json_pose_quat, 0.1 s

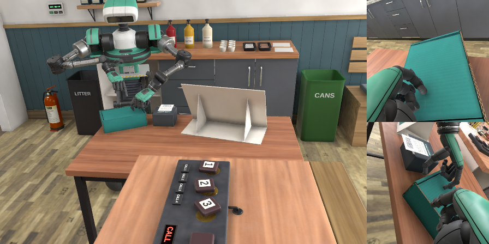R 424 -34 126, 6 4 -100, 81 59 7, 72, tips 15 -12 123, 16 106 124, 6 44 74, -9 40 66, -21 39 60. L 582 72 81, -18 -23 -96, -53 84 -10, 41, tips 15 -7 118, 15 -83 119, 6 -44 74, -10 -40 67, -22 -39 59. Base. Camera 2357 169 814, -90 8 -43, 11 99 -5
{"right": {"position": [0.424, -0.034, 0.126], "rotation": [0.019, 0.454, 0.890, 0.031], "gripper": 0.072, "thumb": [0.015, -0.012, 0.123], "index": [0.016, 0.106, 0.124], "middle": [0.006, 0.044, 0.074], "ring": [-0.009, 0.040, 0.066], "little": [-0.021, 0.039, 0.060]}, "left": {"position": [0.582, 0.072, 0.081], "rotation": [0.119, 0.267, -0.952, 0.088], "gripper": 0.041, "thumb": [0.015, -0.007, 0.118], "index": [0.015, -0.083, 0.119], "middle": [0.006, -0.044, 0.074], "ring": [-0.010, -0.040, 0.067], "little": [-0.022, -0.039, 0.059]}, "base": [0.000, 0.000, 0.000]}

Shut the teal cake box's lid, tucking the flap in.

{"right": {"position": [0.427, -0.036, 0.125], "rotation": [0.019, 0.454, 0.890, 0.032], "little": [-0.021, 0.040, 0.059]}, "left": {"position": [0.582, 0.071, 0.072], "rotation": [0.123, 0.270, -0.952, 0.077], "gripper": 0.048, "index": [0.013, -0.098, 0.120], "middle": [0.006, -0.043, 0.075], "ring": [-0.010, -0.041, 0.066]}, "base": [0.000, 0.000, -0.001]}
